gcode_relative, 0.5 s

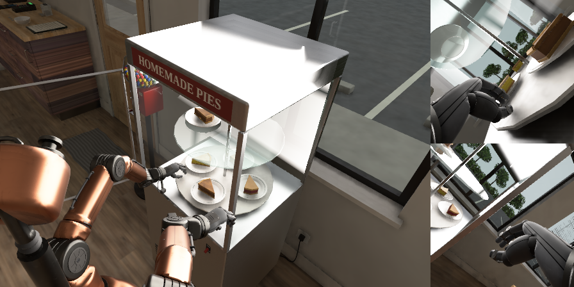R 434 -69 298, 46 -6 -89, 88 -10 46, 16, tips 13 25 105, 18 53 105, 4 54 105, -11 54 102. L 663 404 17, 62 -6 -78, -78 10 -62, 12, tips 12 -29 103, 18 -54 105, 4 -54 105, -11 -54 102. Camera -24 -434 1077, 58 53 -62, 71 -70 6

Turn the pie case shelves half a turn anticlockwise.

T1 G91 G1 X0.0 Y0.0 Z0.0 A0.0 B0.0 C0.0 S16.4
T2 G91 G1 X-31.5 Y-62.0 Z0.2 A0.2 B-0.2 C0.9 S30.4
T2 M100 (thumb) 1.2 4.1 -0.2
